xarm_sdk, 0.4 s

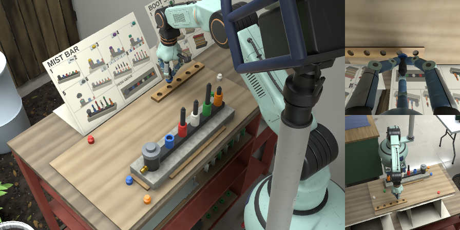R 593 -149 110, 0 0 -100, 50 87 0, 12, tips 0 -14 146, 13 7 146, -12 6 146. Base. Camera -176 682 1082, 46 -51 -73, -74 -67 0
arm.set_servo_cartesian([592.8, -149.5, 109.7, -179.9, 0.0, 150.2])
arm.set_gripper_position(71)
arm.move_thumb(0.0, -13.9, 146.1)
arm.move_index(12.6, 7.2, 146.1)
arm.move_middle(-11.6, 6.5, 145.7)
base.move(0.0, 0.0, 0.0)

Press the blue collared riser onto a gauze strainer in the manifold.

arm.set_servo_cartesian([538.6, -91.5, 175.2, -179.8, -0.2, 150.2])
arm.set_gripper_position(0)
arm.move_thumb(0.0, -0.3, 139.1)
arm.move_index(-4.9, -3.0, 135.0)
arm.move_middle(3.9, -2.5, 135.7)
base.move(-0.2, 0.2, 0.0)
